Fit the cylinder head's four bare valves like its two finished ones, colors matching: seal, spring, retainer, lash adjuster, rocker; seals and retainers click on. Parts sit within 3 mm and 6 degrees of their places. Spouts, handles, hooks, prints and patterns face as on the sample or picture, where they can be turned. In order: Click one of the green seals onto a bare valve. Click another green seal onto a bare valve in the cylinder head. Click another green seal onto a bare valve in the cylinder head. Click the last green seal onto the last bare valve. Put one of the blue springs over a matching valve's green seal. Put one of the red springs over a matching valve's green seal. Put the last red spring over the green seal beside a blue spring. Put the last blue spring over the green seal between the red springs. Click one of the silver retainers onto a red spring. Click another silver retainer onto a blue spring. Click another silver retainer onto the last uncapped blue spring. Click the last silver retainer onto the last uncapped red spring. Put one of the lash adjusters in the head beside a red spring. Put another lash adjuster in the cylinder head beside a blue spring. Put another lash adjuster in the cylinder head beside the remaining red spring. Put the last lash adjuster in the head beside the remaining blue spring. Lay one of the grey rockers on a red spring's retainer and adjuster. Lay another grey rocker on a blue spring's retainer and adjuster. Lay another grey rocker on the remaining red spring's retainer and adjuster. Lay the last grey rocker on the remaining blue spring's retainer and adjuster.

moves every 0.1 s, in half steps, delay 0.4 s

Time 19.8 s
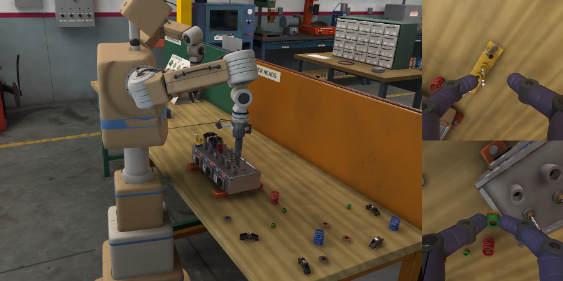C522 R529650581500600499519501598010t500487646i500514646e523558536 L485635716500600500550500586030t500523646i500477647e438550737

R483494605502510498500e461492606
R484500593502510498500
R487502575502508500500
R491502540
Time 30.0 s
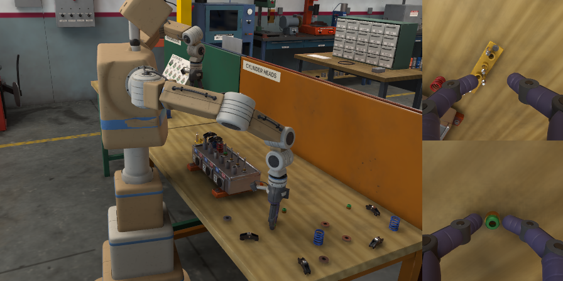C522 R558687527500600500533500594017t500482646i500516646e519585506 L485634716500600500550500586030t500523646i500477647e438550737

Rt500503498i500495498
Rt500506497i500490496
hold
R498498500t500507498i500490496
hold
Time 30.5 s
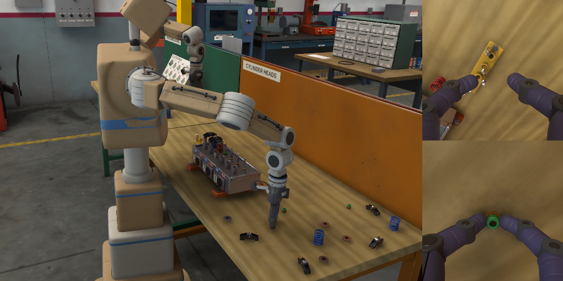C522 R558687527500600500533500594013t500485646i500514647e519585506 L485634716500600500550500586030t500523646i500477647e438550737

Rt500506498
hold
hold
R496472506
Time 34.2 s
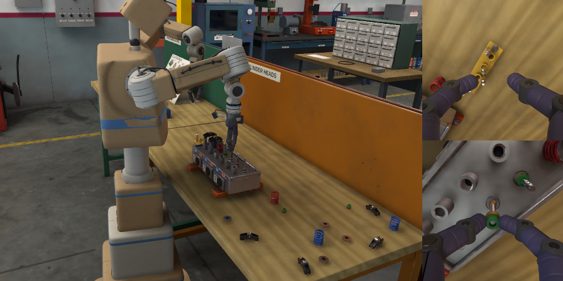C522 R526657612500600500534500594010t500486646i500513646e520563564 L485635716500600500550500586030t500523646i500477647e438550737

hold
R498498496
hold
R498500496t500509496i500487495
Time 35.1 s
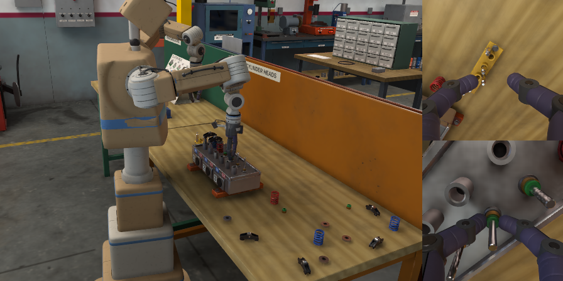C522 R526665612501600500534500594010t500487646i500513646e521569565 L485635716500600500550500586030t500523646i500477647e438550737

R500522496t500528484
R498506496
R498494496e498490502
R498492496
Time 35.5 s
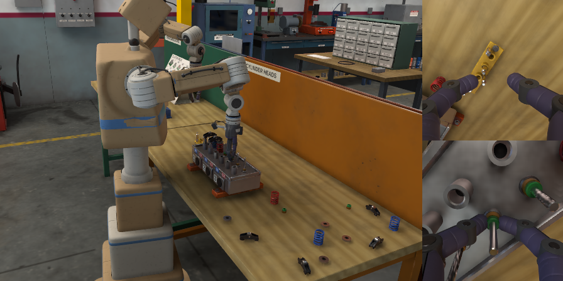C522 R526666612501600501534499594008t500487644i500512644e521570564 L485634716500600500550500586030t500523646i500477647e438550737

R498494496500500500500
hold
hold
Rt500522489i500468482
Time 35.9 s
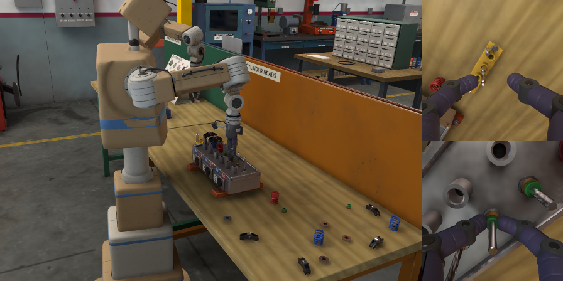C522 R526665613500600501534499594008t500487644i500511645e521569564 L485635716500600500550501586030t500523646i500477647e438550737

Rt500508497i500488495
Rt500499500i500501500
Rt500497500i500503500
Rt500497499
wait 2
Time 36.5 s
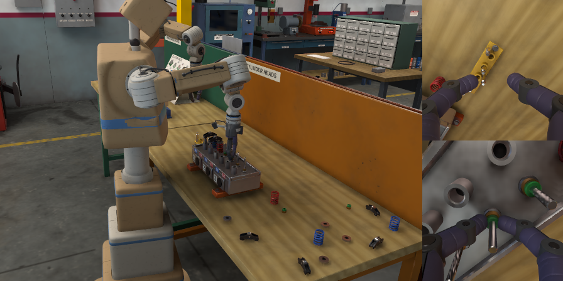C522 R526665612500600501534499594010t500486645i500513646e521569564 L485634716500600500550500586030t500523646i500477647e438550737

hold
R498492498
R498462498
R498430496t500500501i500501500
R498416496t500498501i500503500
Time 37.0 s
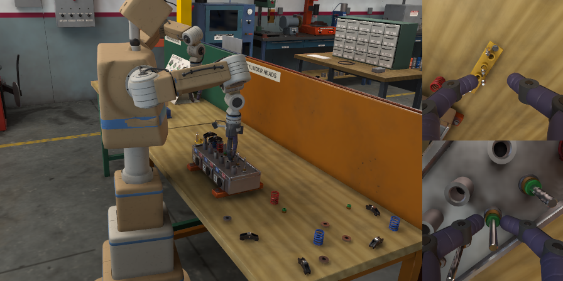C522 R526665612500600501534499594015t500483644i500515645e521568564 L485635716500600500550500586030t500523646i500477647e438550737

R496420498i500503501
R496452498t500498501i500503501
Rt500498501i500502501
hold
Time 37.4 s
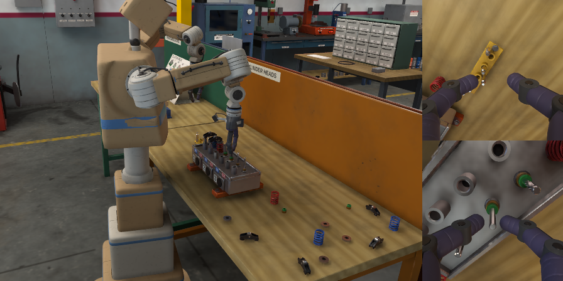C522 R526653612500600501534499594017t500483645i500516645e520561562 L485635716500600500550500586030t500523646i500477647e438550737

hold
hold
Ri500501500
R496498496
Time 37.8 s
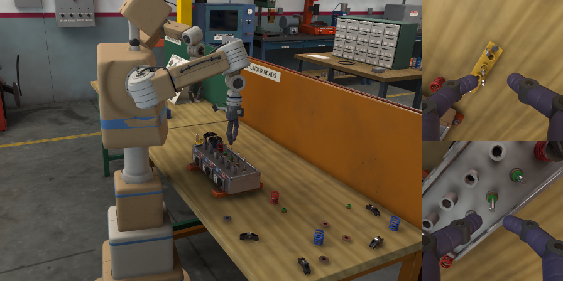C522 R526647612500600501534499594022t500480646i500519646e519557561 L485635716500600500550500586030t500523646i500477647e438550737

R498498494
R498498494
hold
hold
hold
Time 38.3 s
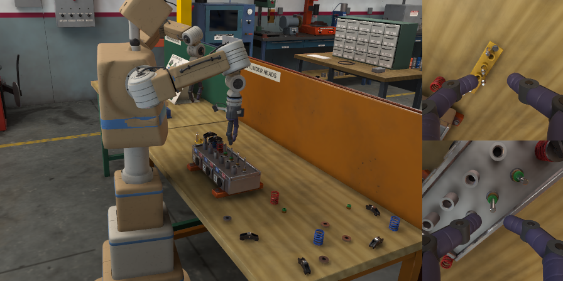C522 R526647612500600501534499594023t500480646i500519646e519557561 L485635716500600500550500586030t500523646i500477647e438550737

B499497505
B497491514
B495483524
B493475535
B491468545
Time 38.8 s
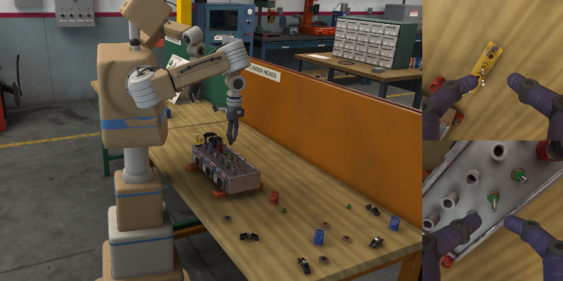C522 R526647612500600501534499594023t500480646i500520646e519557561 L484635716500600499550501587030t500523646i500477647e437550737

B489462554
B488457562
B487453568
B486449574
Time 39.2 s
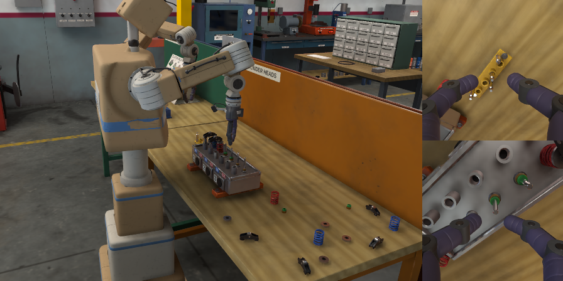C522 R525647611500600501524499597023t500480646i500520646e523557559 L473634711500600500541500591030t500523646i500477647e424550726

B485445578
B485445578
B486444579
B486444579
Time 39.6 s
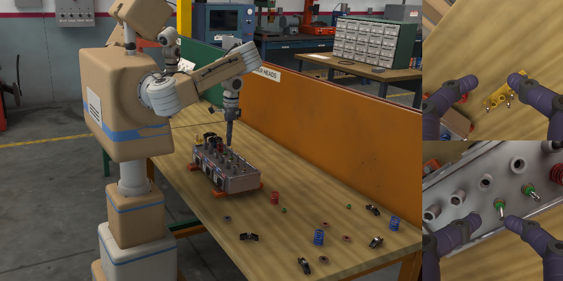C522 R522647609500600500504500600023t500480646i500520646e531557558 L451635696500600499522501598030t500523646i500477647e400550702

B486446577
B486448575
B487451570
B488457562
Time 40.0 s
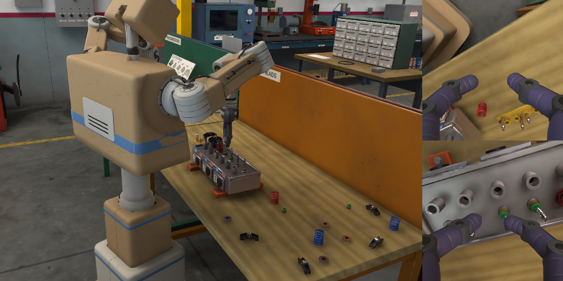C522 R520647605500600501480499598023t500480646i500520646e540557559 L431634673500600500498500600030t500523646i500477647e380550667

B489463553
B490468546
B493475536
B495482526
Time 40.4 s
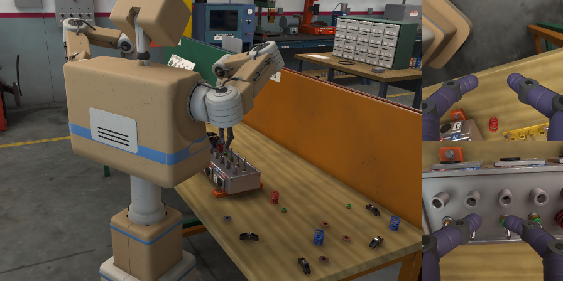C522 R518647602500600501460499592023t500480646i500520646e548557561 L417634650500600500477500597030t500523646i500477647e368550633

B497489515
hold
hold
hold
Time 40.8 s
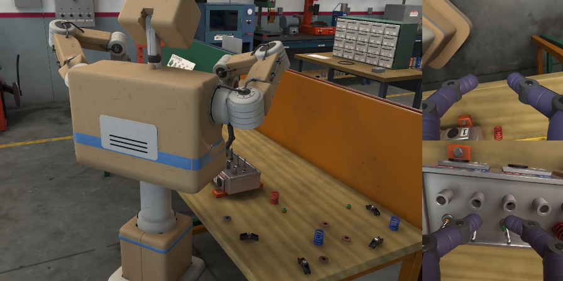C522 R518647601500600501450499587023t500480646i500520646e552557563 L412634636500600500466500594030t500523646i500477647e365550614

hold
hold
hold
hold
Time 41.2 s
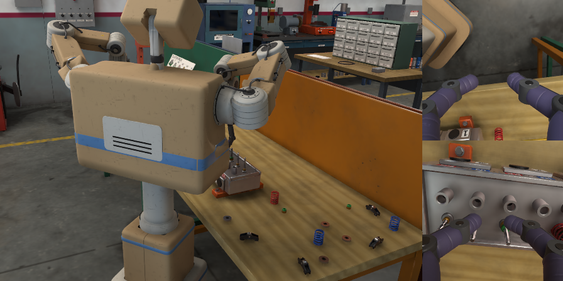C522 R518647601500600500449499586023t500480646i500520646e553557563 L411635636500600500465501594030t500523646i500477647e365550612

hold
hold
R517488491500498500500t500498500i500502500
R537482482500496500500
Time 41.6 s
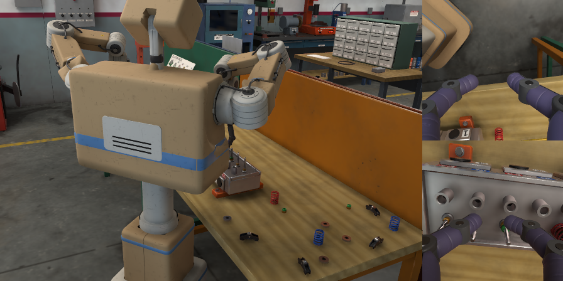C522 R518647601500600501449499586023t500480646i500520646e553557563 L411634635500600500466500594030t500523646i500477647e365550612

R566490472500494500500t500498500
R588504466500490500500
R601514463500488500500
R601520461500490500500e569506454
R599522462500490500500e561506454
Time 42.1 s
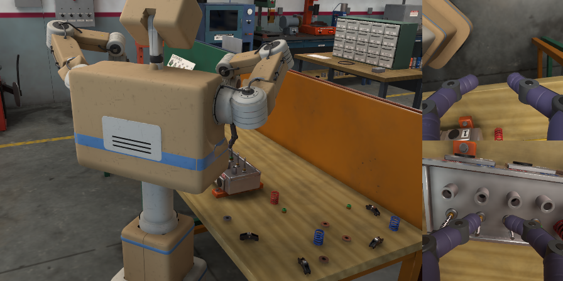C522 R523645599500600501448499585026t500479646i500521646e560556559 L411635635500600500466500594030t500523646i500477647e365550612

R597522462500490500500
R595524462500490498500
R597526462500490498500
R599528462500488500500
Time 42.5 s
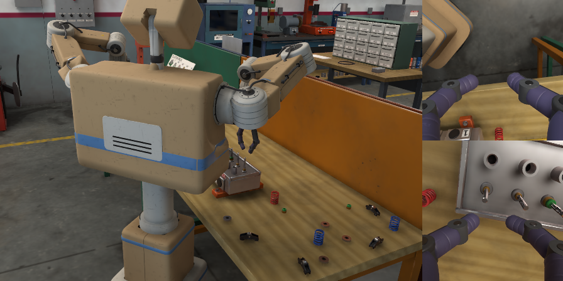C522 R544649591499600501441499581027t500478646i500521647e576557549 L411634635500600500466500594030t500523646i500477647e365550612

R599528462500488500500
R597530462500490498500
R595530464500490498500
R595530464500490498500e527534462
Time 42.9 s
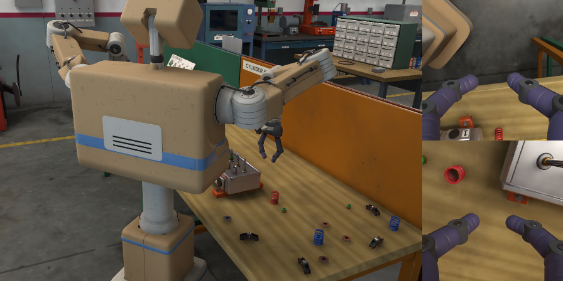C522 R565655584499600501435499576027t500478646i500521647e587561537 L411635635500600500465500594030t500523646i500477647e365550612

R595532464500490498500e524540464
R595534464500490498500e518540471
R593534464500490498500e511538481
R593536464500490498500e509536487
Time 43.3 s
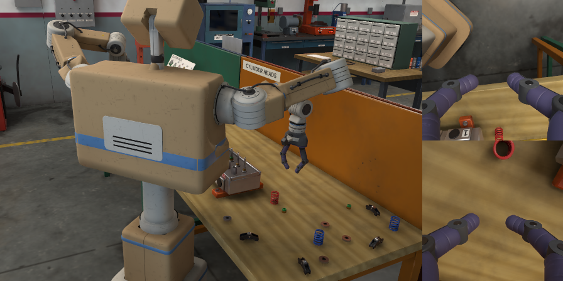C522 R586662576499600500429499570027t500478646i500521647e594566527 L411634635500600500465500594030t500523646i500477647e365550612

R590536466500490498500e504538496
R592538466500488498500e498542506
R588540466500488498500e495546518
R576536471502492498500
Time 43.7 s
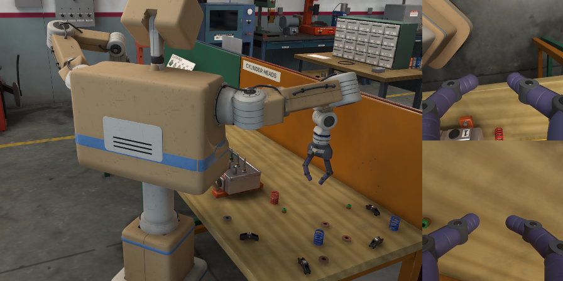C522 R606670569499600500424499565027t500478646i500521647e598574521 L412634635500600500465500594030t500523646i500477647e365550612

R562530478500494498500
R535516488500496498500
hold
hold
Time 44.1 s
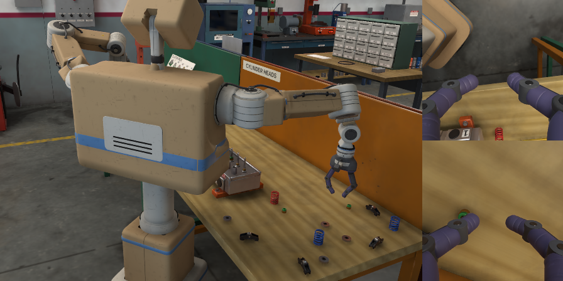C522 R626679562499600500419499559027t500478646i500521647e597584523 L412634635500600500465500594030t500523646i500477647e365550612

R496496498
hold
hold
R496496500
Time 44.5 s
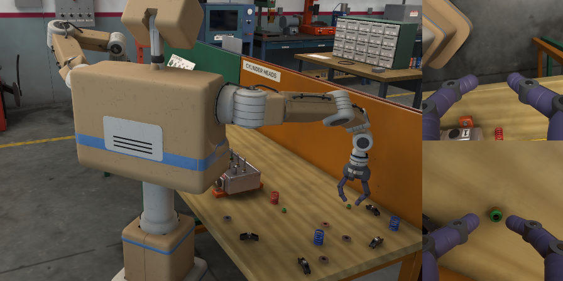C522 R633682560499600500418499557027t500478646i500521647e595587526 L412634635500600500466500594030t500523646i500477647e365550612

R494494500
hold
hold
R496498498
hold
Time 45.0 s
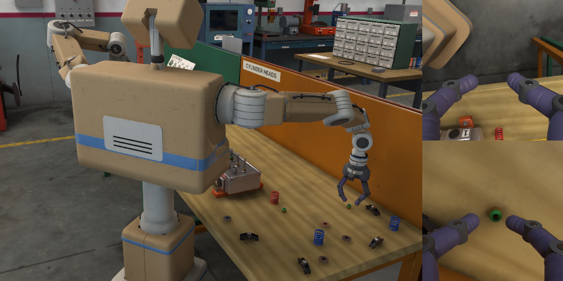C522 R633682560500600500418500557027t500478646i500521647e595586526 L412634635500600500465500594030t500523646i500477647e365550612

R496502500500498500500
R496510504
R496518504t500502500i500498500
R498524502500500498500t500505499i500493498
R498518498t500501500i500498500
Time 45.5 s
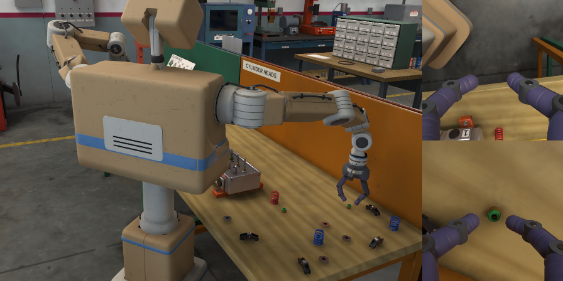C522 R632682560500600500418500557027t500478646i500521647e595587527 L412634635500600500466500594030t500523646i500477647e365550612

R498508496t500504499i500494498
R496500498t500499500i500501501
hold
Rt500503500i500498501
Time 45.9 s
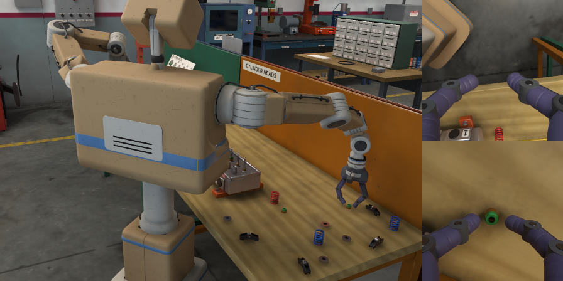C522 R632687561500600500418500557021t500481646i500518646e594591529 L412634635500600500466500594030t500523646i500477647e365550612

Rt500504501i500496501
hold
Rt500504500i500495500
Rt500501499i500497499
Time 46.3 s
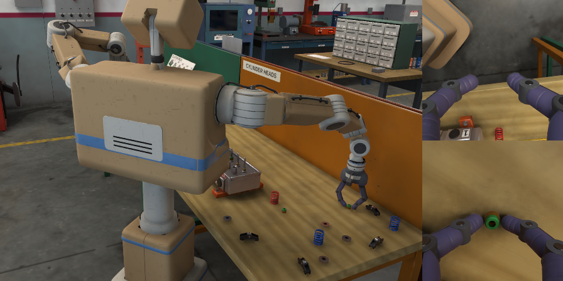C522 R632688561500600500418500557020t500481645i500518646e594591529 L412634635500600500465500594030t500523646i500477647e365550612

Rt500504498i500493497
Rt500506497i500490495
Ri500491496
Rt500507498i500491497
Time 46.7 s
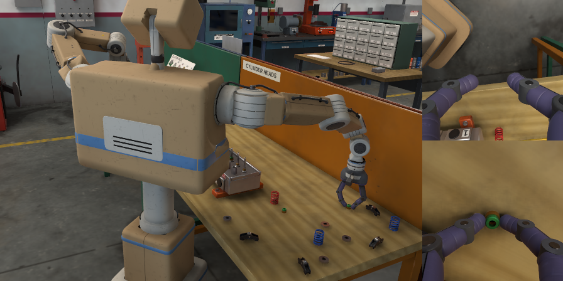C522 R632688561500600500418500557013t500485646i500514647e594591529 L412634635500600500465500594030t500523646i500477647e365550612

Ri500492497
hold
hold
R484478501
R467458508
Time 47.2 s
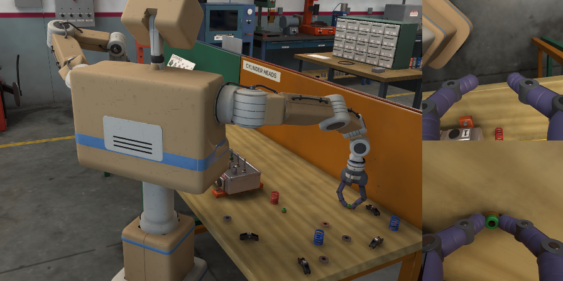C522 R632688561500600500418500557011t500485646i500513646e594591529 L412634635500600500466500594030t500523646i500477647e365550612

R443448518
R418446529
R408448532
R406450534500500502500
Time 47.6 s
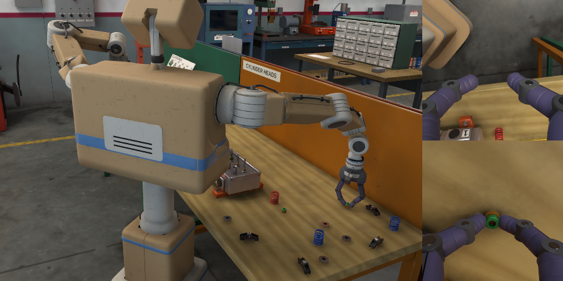C522 R630684562500600500417500556011t500486646i500513646e596587526 L412634635500600500466500594030t500523646i500477647e365550612

R404452534
R406454534
R401456536e486468535
R402458534e479462543
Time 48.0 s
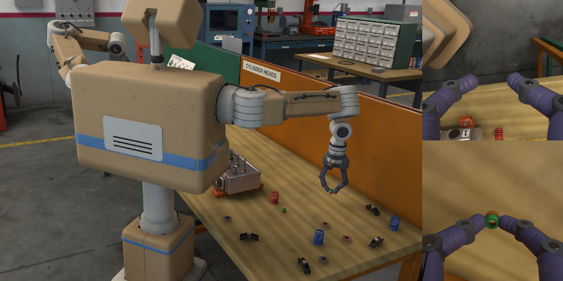C522 R611673569501600500417500556011t500486646i500513646e598579522 L411634635500600500465500594030t500523646i500477647e365550612

R404458534e475462546
R404458534e468466552
R405460536e460462557
R403462536e456466557
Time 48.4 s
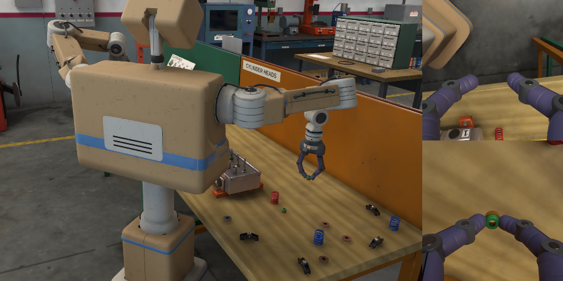C522 R591664577501600501417500556011t500486646i500513646e595573527 L412634635500600500465500594030t500523646i500477647e365550612

R404462534e454470553
R404464534e446468555
R404466534e440468554
R406470534
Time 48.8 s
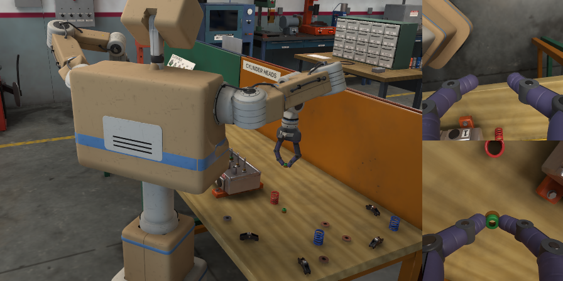C522 R570656585501600500417501556011t500486646i500513646e587565539 L411635635500600500466500594030t500523646i500477647e365550612

R401474536
R406484534e427488549
R420500529e431492542
R445514518e452508531
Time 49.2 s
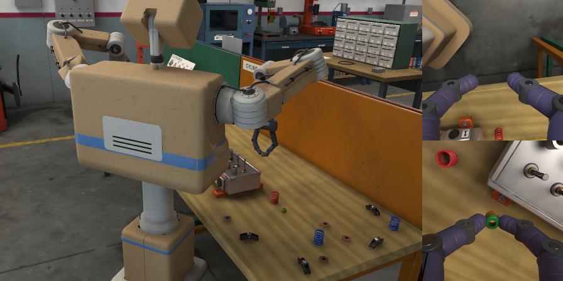C522 R549649593501600500417500556011t500486646i500513646e575559550 L411634635500600500466500594030t500523646i500477647e365550612

R473512508e477510516
R492504499
hold
hold
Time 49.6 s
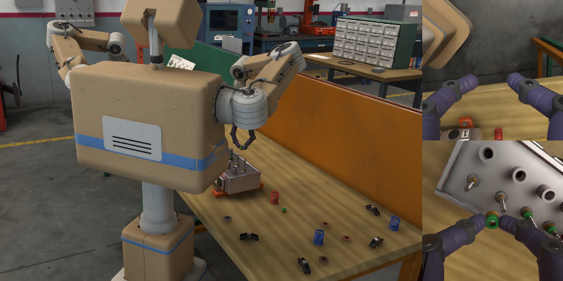C522 R532649600501600500418501557011t500486646i500513646e561558559 L411635636500600500465500594030t500523646i500477647e365550612

hold
hold
R504498496
R506498496
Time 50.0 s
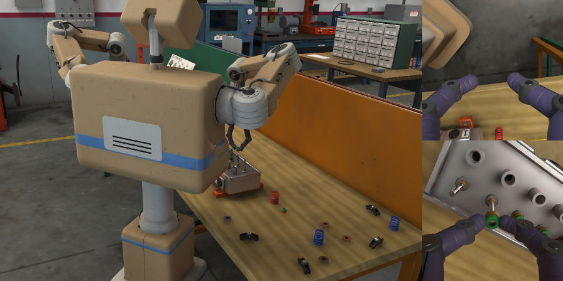C522 R531649600500600500417500556011t500486646i500513646e561558560 L411635635500600500466500594030t500523646i500477647e365550612

hold
hold
hold
R502508498
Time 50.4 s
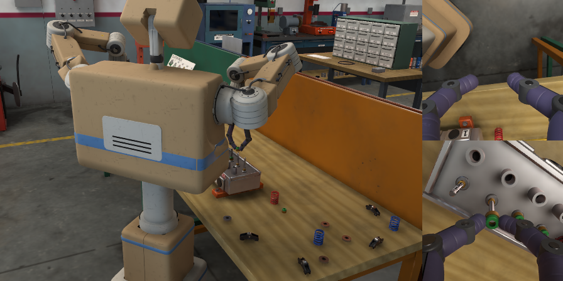C522 R531649600500600500417500556011t500486646i500513646e561558559 L411635635500600500465500594030t500523646i500477647e365550612

R502516500
R502520500
R500524496
R500536496
R500546496
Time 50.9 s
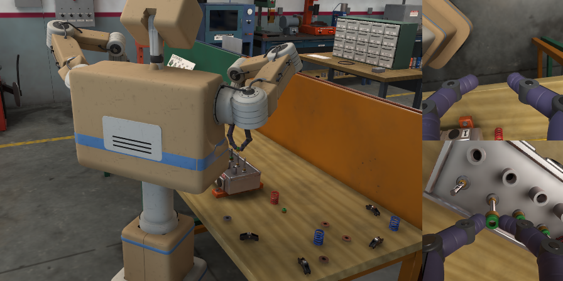C522 R532651601500600500417500556011t500486646i500513646e561559560 L411635635500600500466500594030t500523646i500477647e365550612

R500544496
R500536496
R502520496
hold
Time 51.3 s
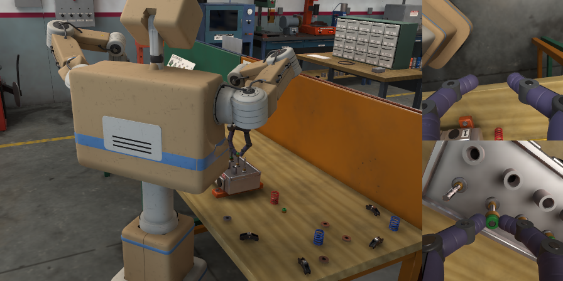C522 R532658601500600500417500556011t500486646i500513646e561565562 L411635635500600500466500594030t500523646i500477647e365550612

hold
hold
R500506498t500514494i500481492
R500514498t500524487i500468482
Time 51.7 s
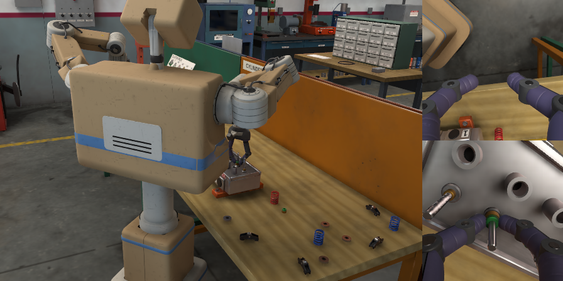C522 R532665601500600500417500556011t500486646i500513646e560569562 L411635635500600500466500594030t500523646i500477647e365550612

R500518496t500530482i500460473
R500524498i500459473
R500520498
R500514496t500528484i500459473
